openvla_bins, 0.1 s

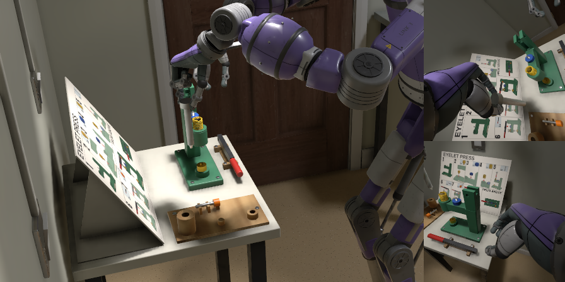R 10 -158 1801, 18 98 3, -97 18 -18, 30, tips 15 25 125, 21 69 125, 4 70 125, -12 70 122. L -57 -90 1456, -18 95 25, 69 30 -65, 14, tips 15 -25 124, 16 -64 125, 7 -45 63, -10 -42 56. Base. Camera 904, -7 -87 -49

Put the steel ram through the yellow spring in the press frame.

128 128 128 128 128 128 80 128 128 128 128 128 128 128 128 128 128 128 128 130 113 137 128 128 128 0 128 128 128 128 128 128 128 128 128 128 128 128 128 128 128
